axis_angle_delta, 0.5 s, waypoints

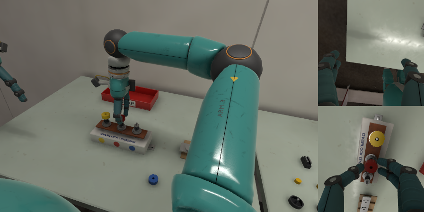R 502 -24 107, 0 1 -100, 99 12 0, 27, tips 0 -22 146, 12 21 146, -12 21 146. L 430 318 180, 0 0 -100, 0 -100 0, 126, tips 0 75 145, 12 -74 147, -12 -74 147. Base. Camera 23 -199 482, 83 9 -55, 15 -99 6

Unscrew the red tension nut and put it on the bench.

right position: 0.0 0.0 0.0; rotation: 0.00 0.01 -1.00 67.9; gripper: 2.6; thumb: 0.0 0.1 0.0; index: 0.0 0.1 0.1; middle: 0.0 0.0 0.0
base: 0.0 0.0 0.0
